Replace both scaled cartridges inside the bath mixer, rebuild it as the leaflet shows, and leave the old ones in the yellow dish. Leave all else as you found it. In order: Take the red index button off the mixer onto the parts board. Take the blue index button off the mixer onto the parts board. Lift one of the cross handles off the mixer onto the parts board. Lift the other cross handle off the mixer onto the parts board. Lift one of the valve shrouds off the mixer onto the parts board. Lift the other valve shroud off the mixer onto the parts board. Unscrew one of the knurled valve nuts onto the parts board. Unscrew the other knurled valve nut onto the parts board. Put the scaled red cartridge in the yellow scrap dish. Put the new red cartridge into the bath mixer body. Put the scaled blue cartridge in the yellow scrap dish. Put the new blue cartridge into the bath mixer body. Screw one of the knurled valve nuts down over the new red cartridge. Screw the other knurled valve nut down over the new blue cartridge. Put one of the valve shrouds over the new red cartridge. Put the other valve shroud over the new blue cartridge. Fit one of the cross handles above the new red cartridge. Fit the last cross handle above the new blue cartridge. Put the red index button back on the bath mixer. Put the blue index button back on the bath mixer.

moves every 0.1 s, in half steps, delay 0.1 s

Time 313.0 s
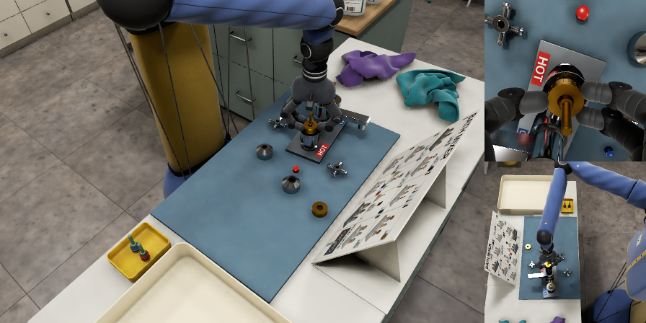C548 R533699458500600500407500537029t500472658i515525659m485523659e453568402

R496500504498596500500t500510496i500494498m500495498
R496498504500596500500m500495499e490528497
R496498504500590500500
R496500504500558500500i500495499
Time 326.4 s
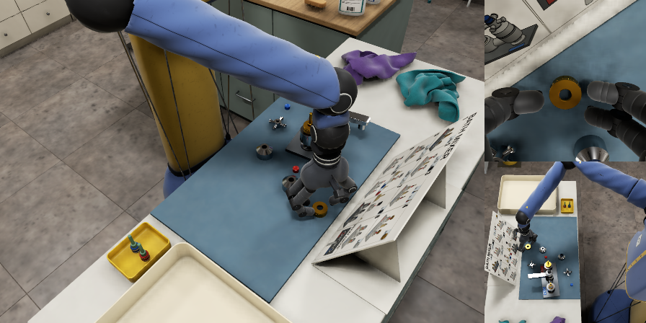C548 R535714401500600501403500476043t500466659i515532660m485532660e444566399

R500510502
R500502502
hold
Rt500505500i500495500m500495500
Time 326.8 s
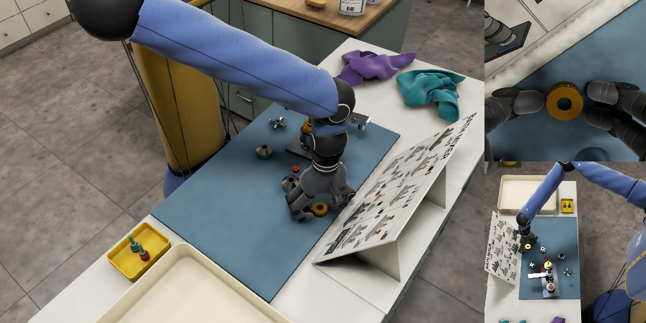C548 R534718401500600501403500476043t500466659i515532660m485532660e444569399

Rt500506500
Ri500495500m500495500
Rt500499500i500495500m500495500
Rt500497500i500495500m500495500
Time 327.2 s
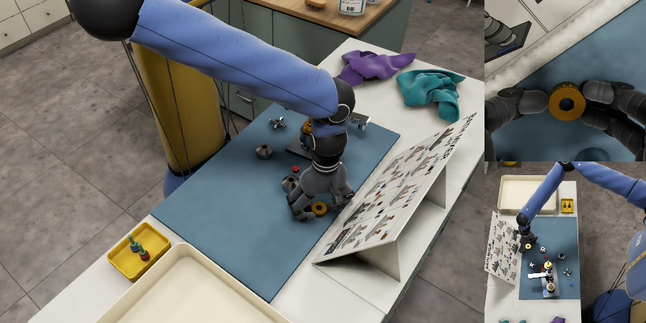C548 R535718401500600501403500476033t500471659i515526660m485527660e444569399

Ri500495500m500499500
Ri500494500
Rt500502500i500499500m500499500
Rt500504499i500499499m500497499
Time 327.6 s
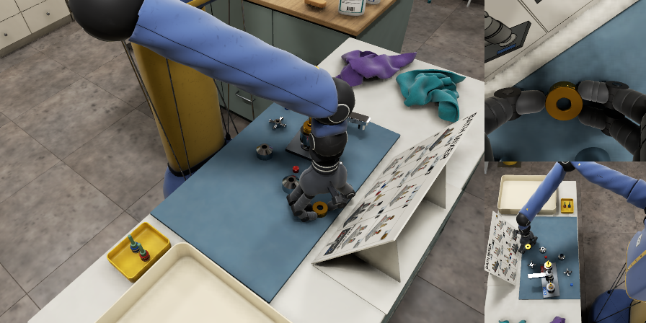C548 R534718401500600501403500476033t500468659i515522661m485525661e444569399

hold
Rt500504499i500497498m500497499
Rm500497499
Rt500504499
Ri500496499m500496499
R498496502
hold
Rt500504498m500497499
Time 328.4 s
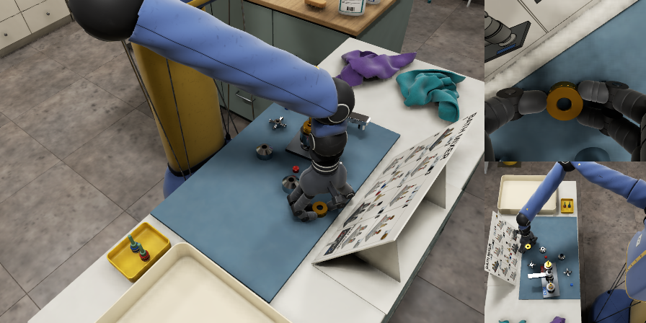C548 R534718401500600500403500476030t500470659i515522661m485523660e444569399

hold
hold
R504474520
R510452541
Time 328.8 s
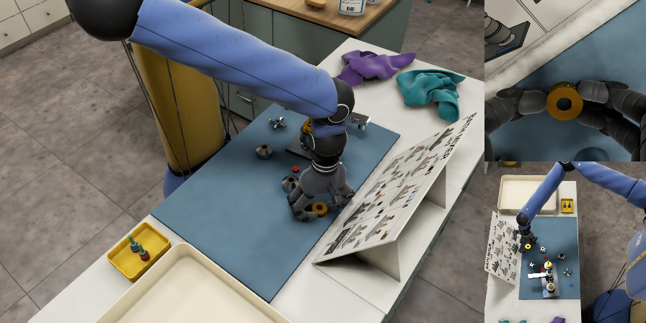C548 R534718401500600501403500476030t500470659i515522661m485523660e444569399

R516440565i500496498
R518440583
R521442590t500505498m500496498e525468510
R521444592i500495498
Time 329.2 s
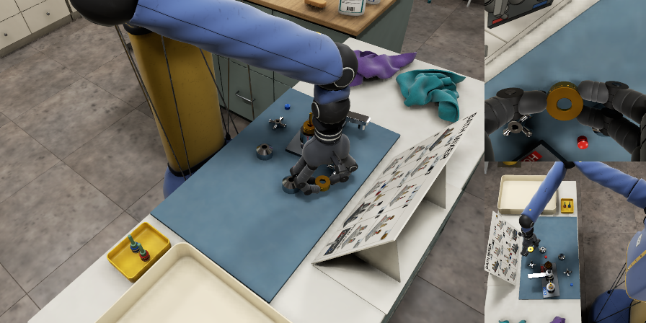C548 R537706416501600500403501476030t500470659i515522661m485523660e445562399

R525444594t500506498
R521446594
R521444594
R521444594
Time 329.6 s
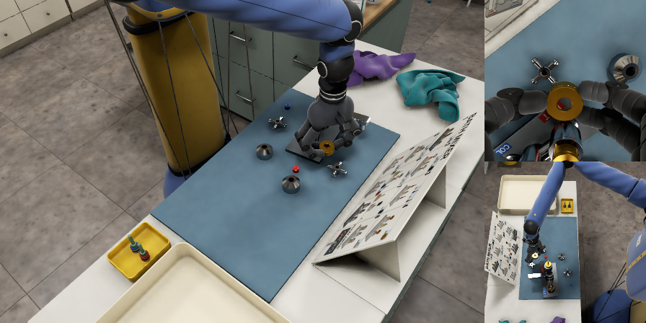C548 R541694436501600500403500476029t500471658i515522661m485523660e451556402

R523444594e544472522
R523444596e542470522
R523444594e544474524
R521448596e547478526
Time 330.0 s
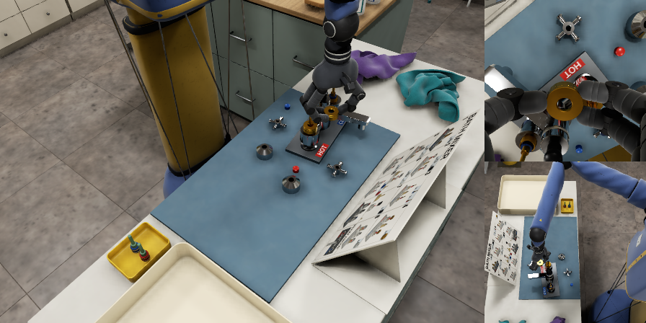C548 R546682456500600500403500476029t500471658i515522661m485523660e460549407

R524460600500500500500e553486529
R522478602e559498533
R521488596e560500535
R520492584
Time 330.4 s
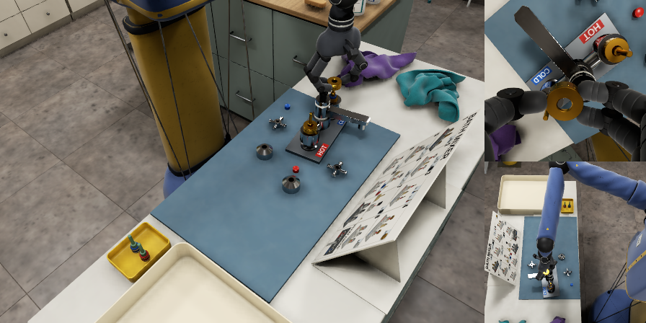C548 R550675477500600499403500476029t500471658i515522661m485523660e472545414

R514494565
R508494545
R504496524
hold
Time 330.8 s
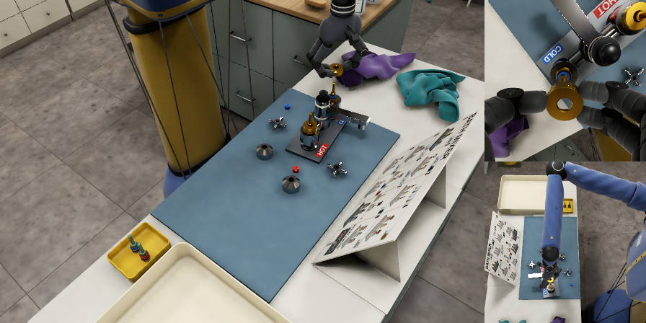C548 R552675489500600500403500476029t500471658i515522661m485523660e481545420

hold
hold
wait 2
R500498504
R502498504
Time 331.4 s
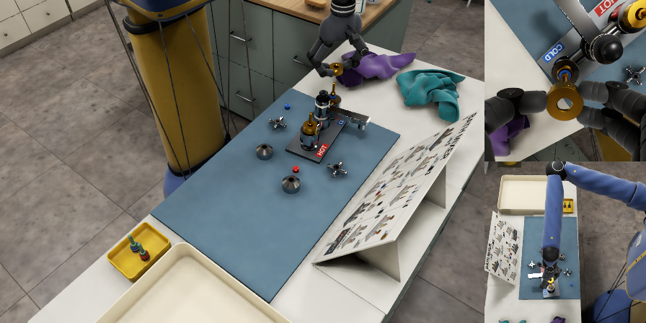C548 R552675490500600500403500476029t500471658i515522661m485523660e482545420

hold
R500498504
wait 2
R498526502
R496556502
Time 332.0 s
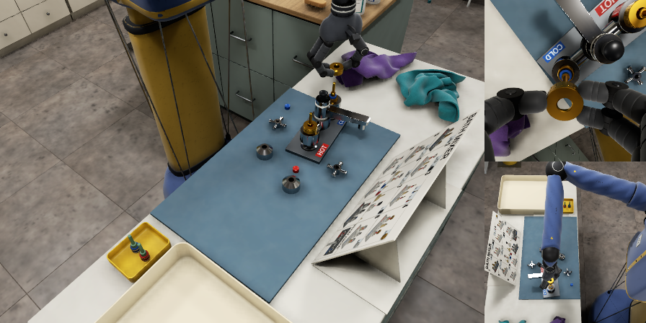C548 R553675490500600500403500476029t500471658i515522661m485523660e482545420

R498570502
R500566502
R500552504e510536503
R498534504
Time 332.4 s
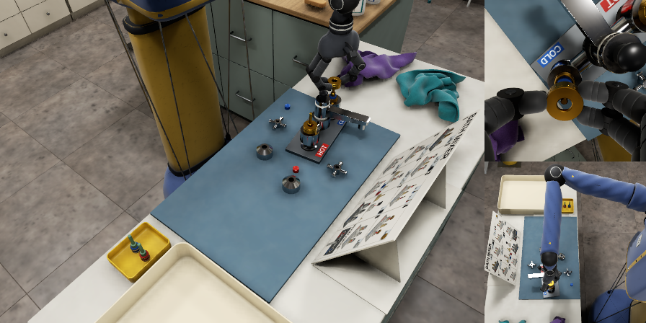C548 R552689490500600500403500476029t500471658i515522661m485523660e484556420

R498514504
hold
hold
hold
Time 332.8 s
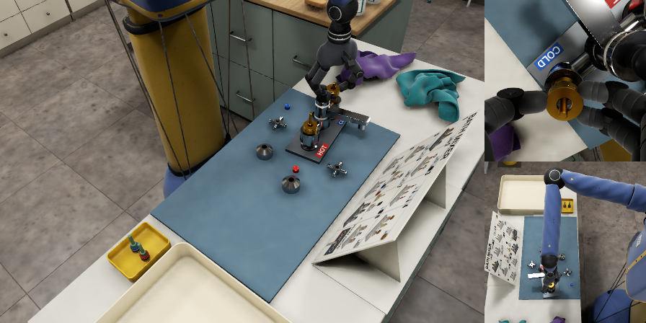C548 R552694490500600500403500476029t500471658i515522661m485523660e485558420

R502502504500498500500
R502508504
R500508502
R500504502
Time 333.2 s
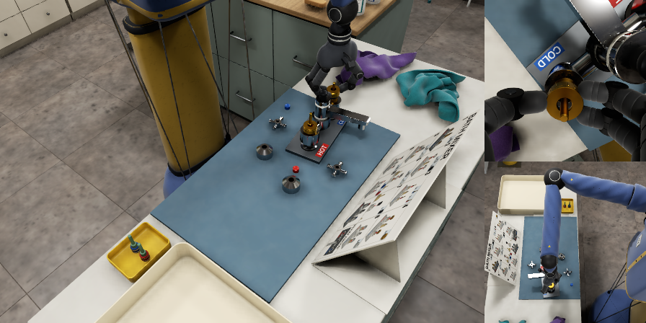C548 R552695490500600500403500475029t500471658i515522661m485523660e485559420

R500502502
R500504504
R500504504
R500504504
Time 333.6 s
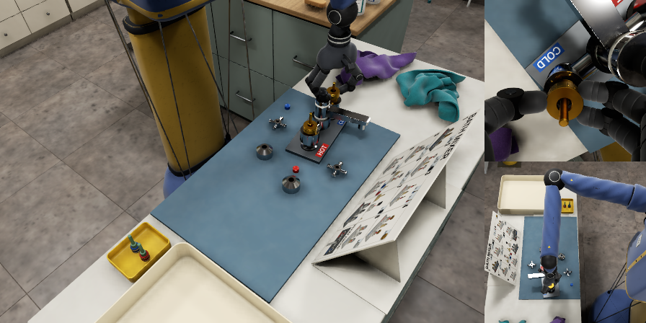C548 R552696490500600500403500475029t500471658i515522661m485523660e485560420

R500504502
R498504502
R498504502
R500504504
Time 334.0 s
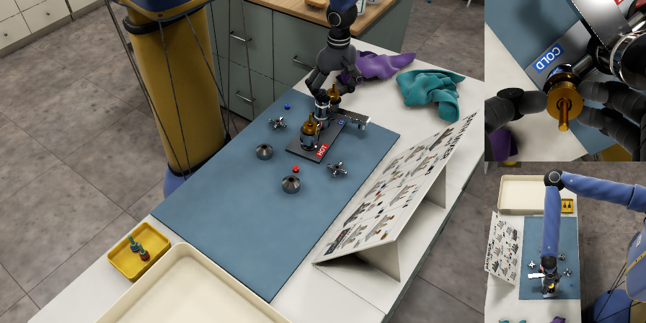C548 R552697490500600500403500475029t500471658i515522661m485523660e486561420

R500504504
R500504504
R500498504
hold
hold
